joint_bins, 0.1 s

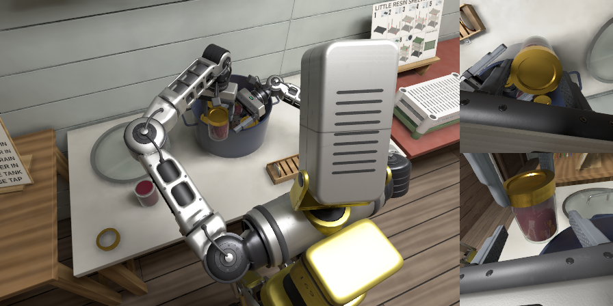R joints 61 31 -57 79 -49 66 -72, 488 0 239, -17 96 -25, 99 17 1, 96. L joints 109 15 -92 76 -73 97 -158, 481 40 291, 0 0 -100, 64 77 0, 72. Torso joints 352. Base. Camera -85 287 931, 52 -27 -81, -44 -90 2

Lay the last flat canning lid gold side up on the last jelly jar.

128 136 129 134 128 130 132 222 129 125 127 123 129 128 147 154 128 128 128 128
